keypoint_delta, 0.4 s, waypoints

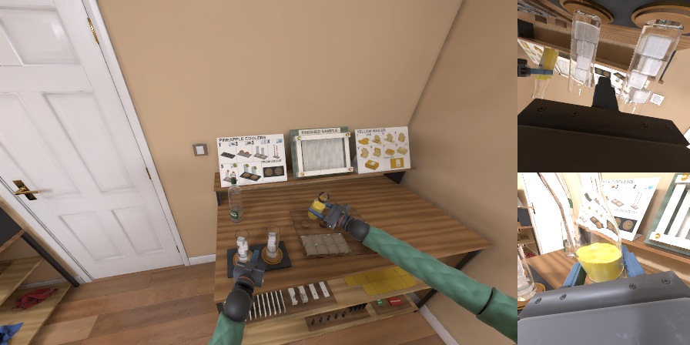R 274 576 645, -72 -3 70, 66 -35 66, 57. L -13 677 454, 27 14 95, -96 0 27, 0. Base. Camera 803, 0 51 86, 100 0 0

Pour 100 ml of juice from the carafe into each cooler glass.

R415510538487498454434496437 L500500500495500501504500499
